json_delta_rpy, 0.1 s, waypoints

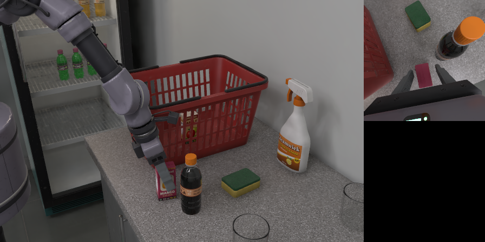R 134 -569 64, 16 -26 -95, -84 -54 0, 67. Camera -675 -883 696, 84 28 -47, 31 -95 -2

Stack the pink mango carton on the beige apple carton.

{"arm": {"position": {"x": 0.6, "y": 0.9, "z": 0.2}, "rotation": {"roll": -0.1, "pitch": 0.0, "yaw": 0.0}, "grip": 0.25}}
